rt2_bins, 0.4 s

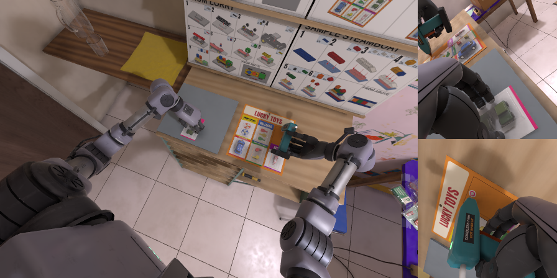R 608 -24 106, -15 99 -5, 7 -4 -100, 38, tips 14 32 123, 24 84 126, 5 86 125, -14 81 122, -35 81 110. L 399 314 28, 0 0 -100, -30 95 0, 40, tips 15 -17 125, 23 -72 125, 5 -73 126, -11 -41 66, -27 -38 59. Base. Camera 202 37 744, 27 24 -93, 66 -75 0

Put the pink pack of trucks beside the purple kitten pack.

0 128 128 128 128 128 128 195 127 129 128 128 128 128 128 128 128 128 128 128 128 128 128 128 128 128 128 128 128 194 129 116 126 128 131 127 128 132 126 128 128 126 128 128 126 128 128 128
